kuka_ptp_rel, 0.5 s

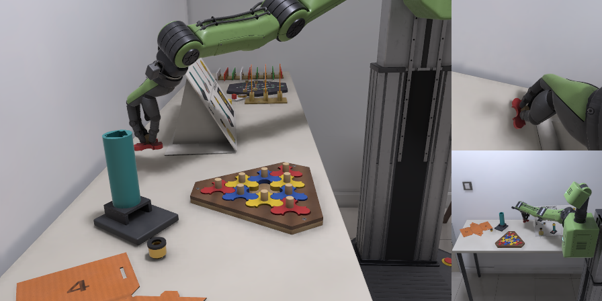R joints 42 52 31 -81 79, 388 -736 79, -2 2 -100, -47 -88 -1, 5, tips 15 36 124, 24 55 126, 6 57 125, -10 42 58. Torso joints 727. Base. Camera 1192 -481 344, -93 -10 -35, -9 100 -4

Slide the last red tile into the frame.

PTP_REL {A1 -0.07, A2 -0.07, A3 0.24, A4 -0.18, A5 0.07}
GRIP(0.0)
SET_middle({middle_x -0.8, middle_y -1.3, middle_z -0.6})
SET_ring({ring_x 0.0, ring_y 0.9, ring_z -1.0})
SET_base({forward 0.0, left 0.0, turn_left 1.12})
